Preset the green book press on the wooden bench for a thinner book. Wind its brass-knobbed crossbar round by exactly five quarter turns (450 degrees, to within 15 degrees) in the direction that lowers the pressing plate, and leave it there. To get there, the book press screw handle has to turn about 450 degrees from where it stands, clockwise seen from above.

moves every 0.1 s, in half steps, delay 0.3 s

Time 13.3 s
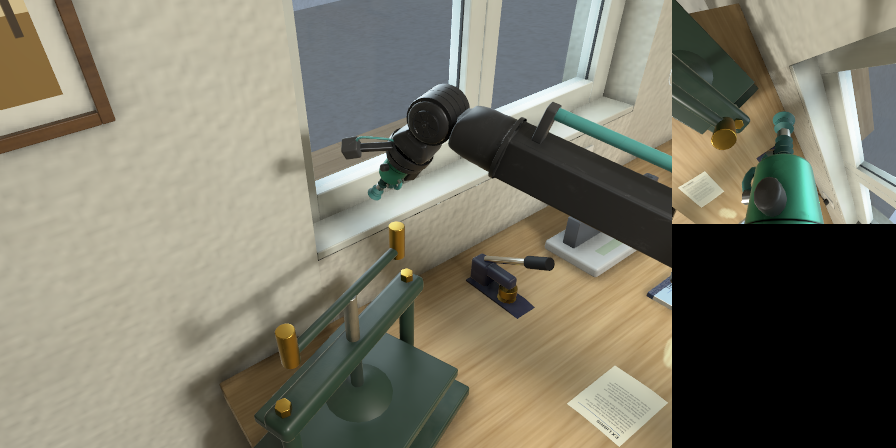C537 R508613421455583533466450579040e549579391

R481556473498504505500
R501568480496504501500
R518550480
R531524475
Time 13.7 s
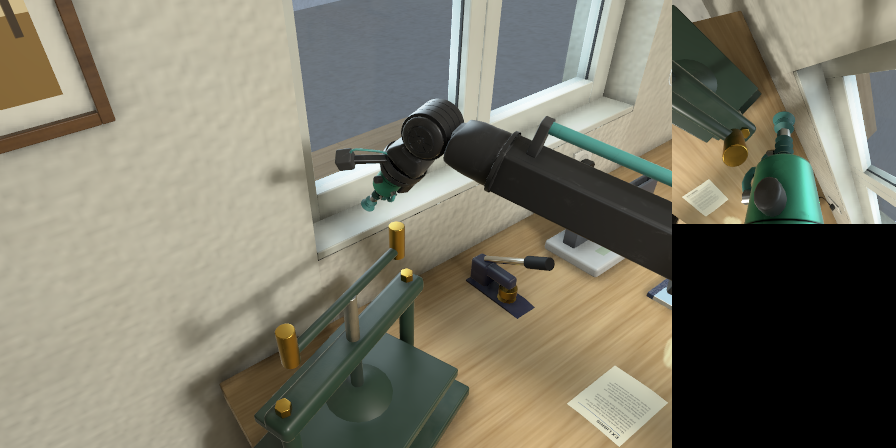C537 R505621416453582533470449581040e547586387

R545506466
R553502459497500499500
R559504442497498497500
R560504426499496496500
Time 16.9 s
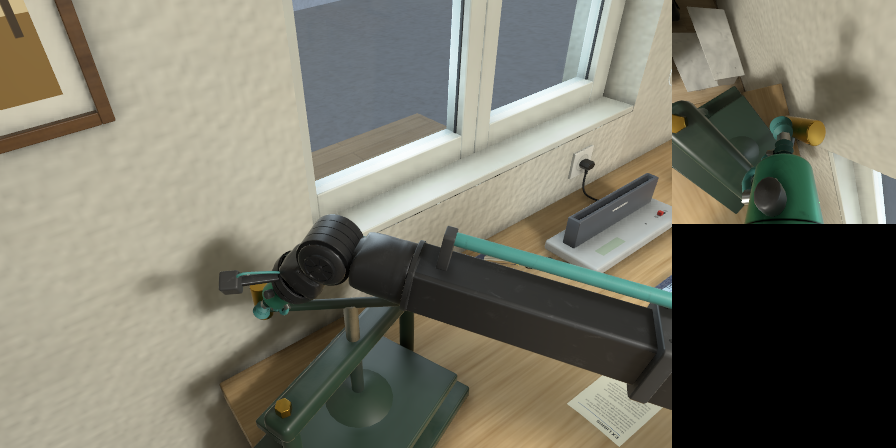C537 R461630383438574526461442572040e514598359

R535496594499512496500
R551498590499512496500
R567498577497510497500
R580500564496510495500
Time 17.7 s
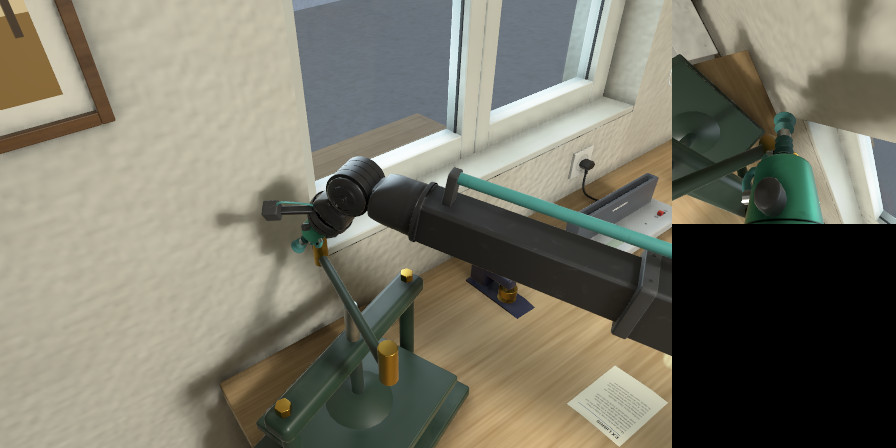C537 R479631414447578533469446578040e526597386

R603508491496504495500
R598508476496504495500
R590506460496502495500
R585506447
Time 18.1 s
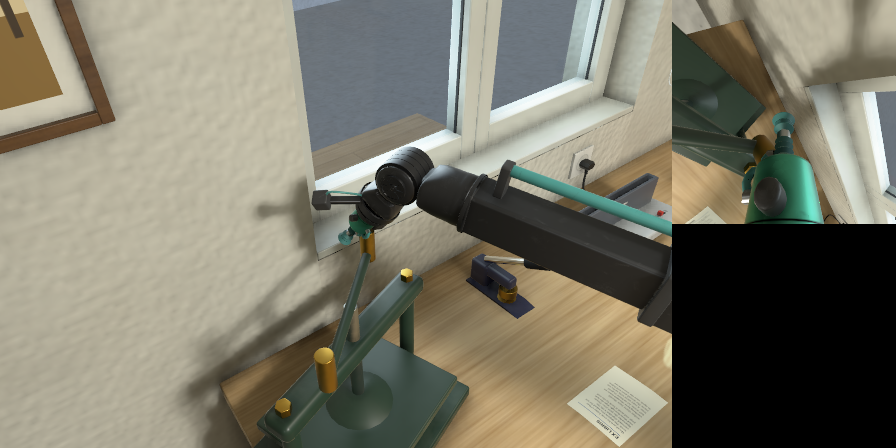C537 R502632415452581533471449581040e544597386

R577506431497496497500
R566506420
R555506413499494498500
R544506407500492500500
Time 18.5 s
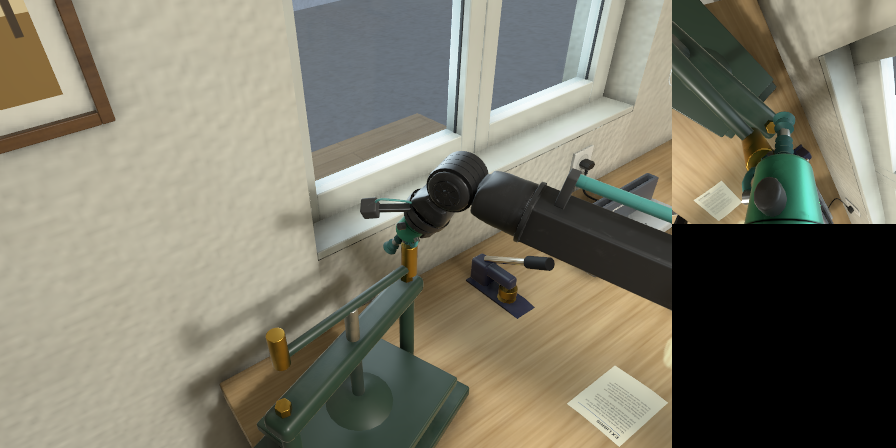C537 R519633404454583531469452582040e559597377

R534504402500490500500
R525502401501490502500
R509502398501488502500
R497502405503488503500
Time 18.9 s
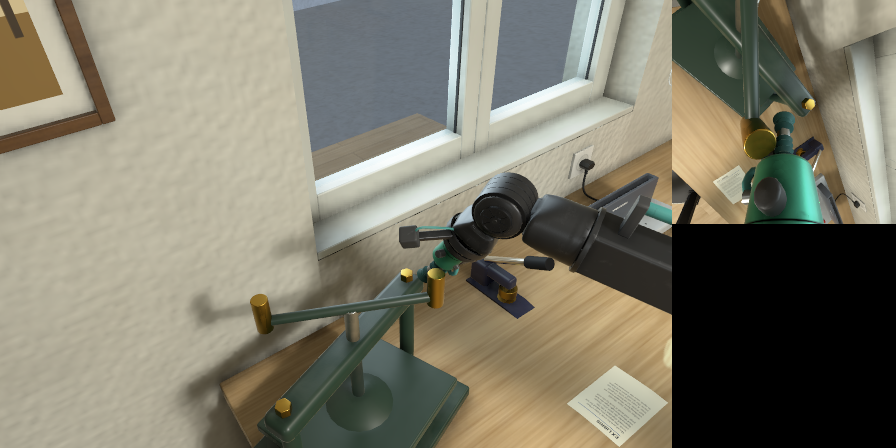C537 R527634385453584528464453580040e570598361

R486502422501488504500
R483502442501490502500
R485500467
hold
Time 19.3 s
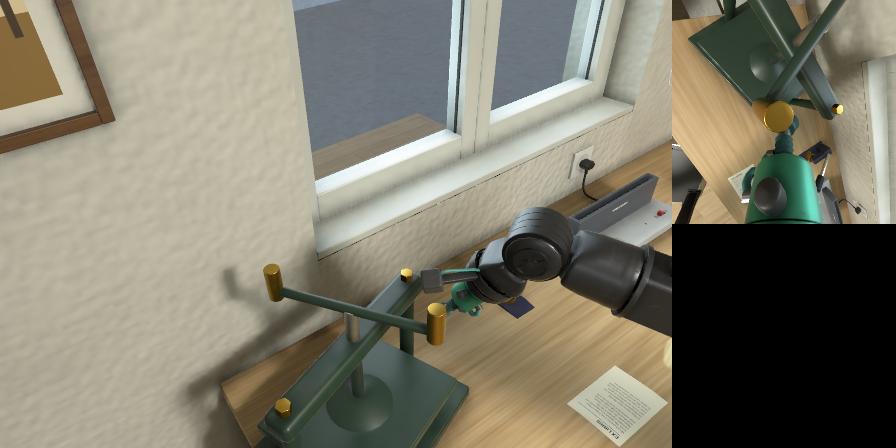C537 R527634369449582526459451577040e573599345

hold
hold
R509480507500502500500
R523456515500504500500
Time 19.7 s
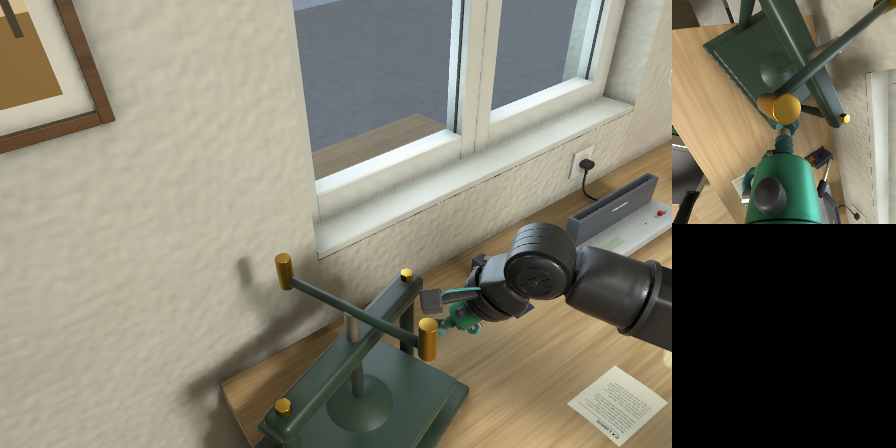C537 R525634365449582525457450576040e572600342

R531430510
R533414496
R539416483
R547422478
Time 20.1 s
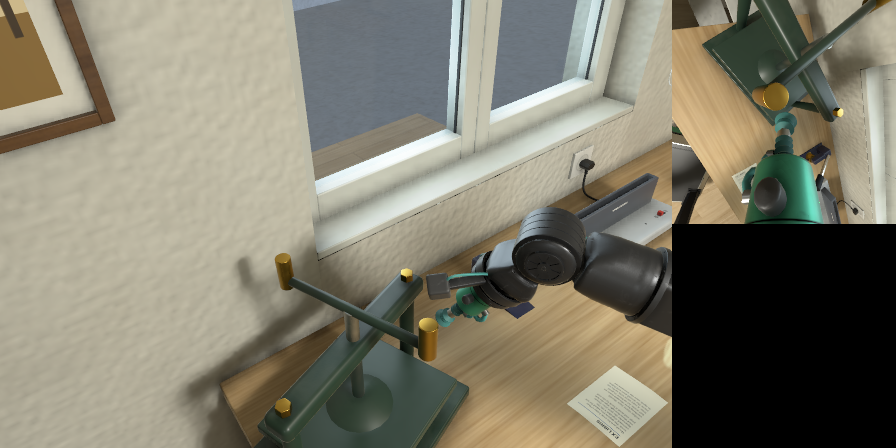C537 R529625367449582526459450576040e575592343

R544440481
R535456485
R518478491500502500500
hold
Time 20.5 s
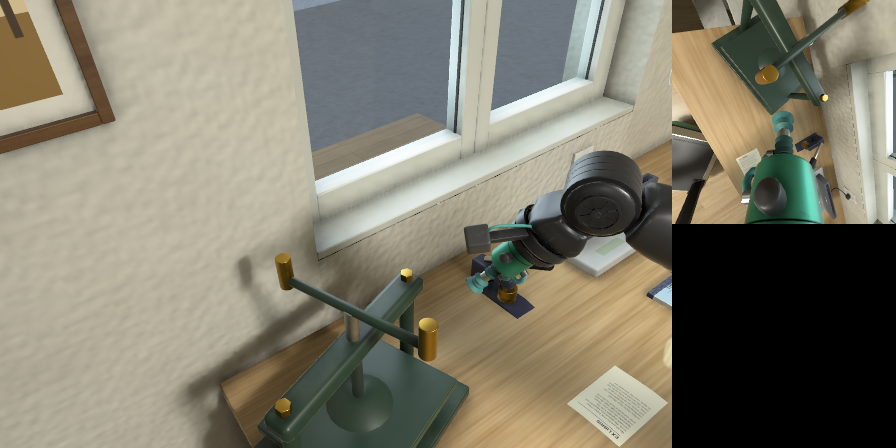C537 R539608362449582526459450576040e584579340

R500500500
hold
R500500500
hold
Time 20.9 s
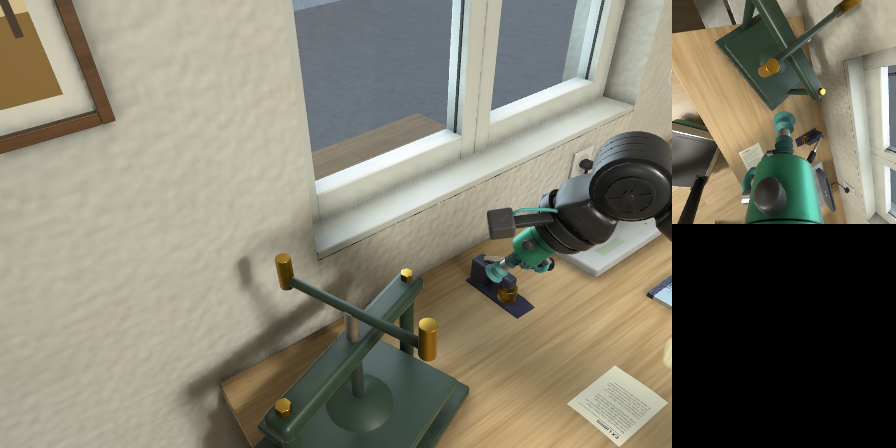C537 R541606362449582526460450577040e586576339

hold
hold
hold
hold
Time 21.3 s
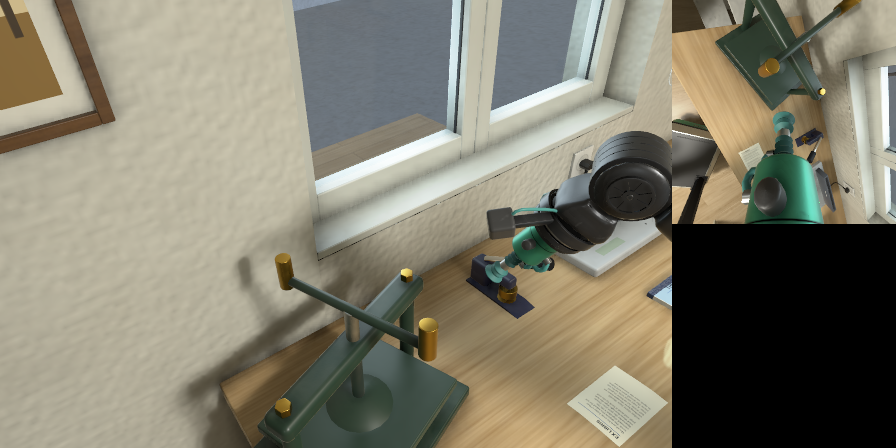C537 R541606362449582526460450577040e586576339

hold
hold
hold
hold
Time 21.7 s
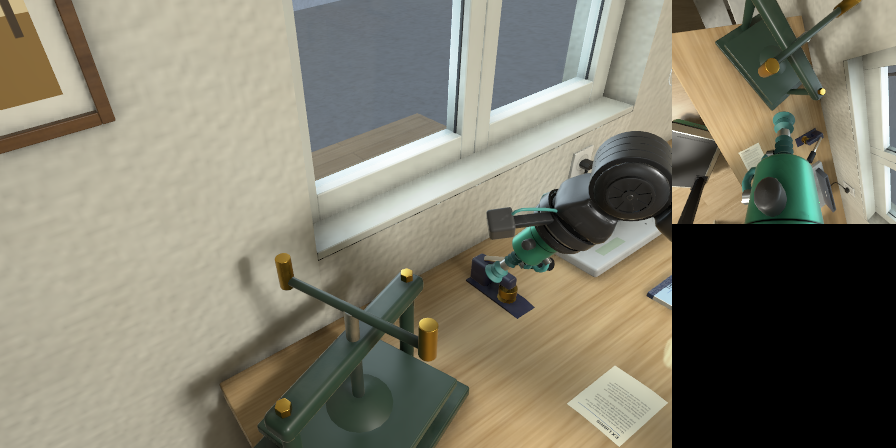C537 R541606362449582526460450577040e586576339

done
